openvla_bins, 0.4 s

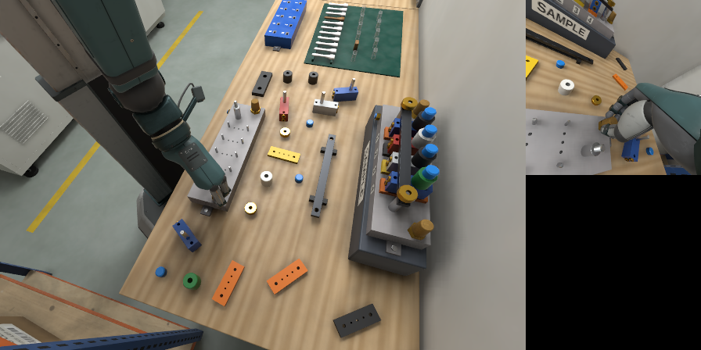R -97 30 521, 4 48 88, 64 66 -39, 13, tips 16 32 125, 21 60 125, 4 62 125. Base. Camera 524, -5 -50 -86

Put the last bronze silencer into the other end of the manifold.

128 128 128 128 128 128 63 126 115 130 128 138 130 128 135 129 128 128 128
